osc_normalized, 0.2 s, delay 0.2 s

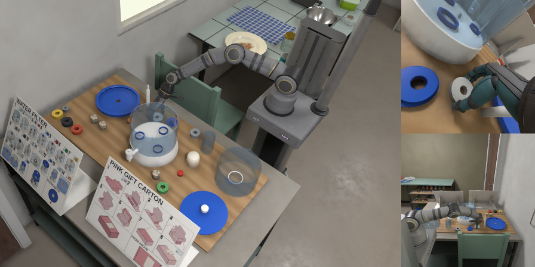R 407 -457 23, 0 1 -100, 98 -17 0, 54, tips 12 2 105, 21 68 106, 5 69 105. Base. Camera 1314 358 1317, -57 -34 -75, -62 78 11

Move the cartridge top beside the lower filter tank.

[-0.001, -0.002, 0.006, 0.000, 0.000, 0.000, -0.40, -0.001, -0.029, -0.003, 0.002, 0.024, -0.002, 0.000, 0.021, 0.001, 0.000, 0.000, 0.000]
